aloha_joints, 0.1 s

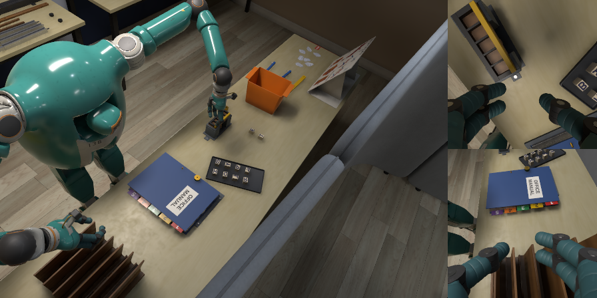R joints 35 61 6 110 108 -98 46, 399 -257 270, 0 68 -73, 100 -5 -4, 29, tips 0 -24 145, 12 23 146, -12 23 146. L joints 89 106 -95 122 -85 65 1, 345 421 153, 0 0 -100, 85 -53 0, 38, tips 0 28 145, 12 -27 146, -12 -27 147. Torso joints 466. Base. Camera 811 -409 1152, -26 56 -78, 80 58 15
[1.561, 1.845, -1.658, 2.123, -1.489, 1.139, 0.017, 0.30, 0.000, 0.028, 0.145, 0.012, -0.027, 0.146, -0.012, -0.027, 0.147, 0.602, 1.072, 0.101, 1.913, 1.892, -1.709, 0.800, 0.23, 0.000, -0.024, 0.145, 0.012, 0.023, 0.146, -0.012, 0.023, 0.146, 0.466, 0.000, 0.000, 0.000]

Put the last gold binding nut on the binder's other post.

[1.504, 1.952, -1.667, 2.033, -1.433, 1.107, 0.000, 0.30, 0.000, 0.028, 0.145, 0.012, -0.027, 0.146, -0.012, -0.027, 0.147, 0.603, 1.072, 0.100, 1.913, 1.892, -1.710, 0.800, 0.23, 0.000, -0.024, 0.145, 0.012, 0.023, 0.146, -0.012, 0.023, 0.146, 0.466, 0.000, 0.000, 0.000]
